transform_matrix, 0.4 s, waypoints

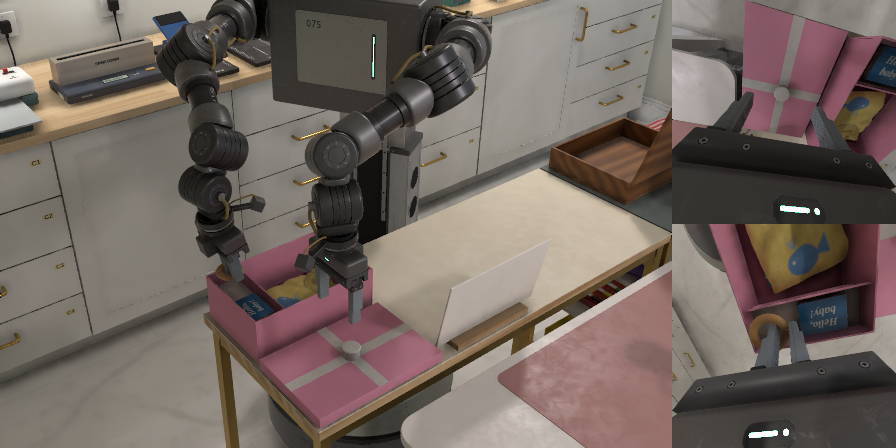R 600 -31 127, -18 10 -98, 50 87 0, 15. L 654 213 163, 0 1 -100, -50 -86 -1, 81. Base. Camera 1705 664 1053, -78 -34 -54, -39 92 -1
right matrix: -0.849 0.497 -0.179 0.600 0.487 0.868 0.101 -0.031 0.206 -0.002 -0.979 0.127; gripper: 0.015
left matrix: 0.865 -0.503 0.002 0.654 -0.503 -0.865 0.006 0.213 -0.002 -0.006 -1.000 0.163; gripper: 0.081
base: 0.000 0.000 0.000

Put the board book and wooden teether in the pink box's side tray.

right matrix: -0.849 0.497 -0.180 0.600 0.487 0.868 0.101 -0.033 0.206 -0.002 -0.979 0.102; gripper: 0.011
left matrix: 0.865 -0.503 0.001 0.655 -0.503 -0.864 0.007 0.213 -0.002 -0.007 -1.000 0.163
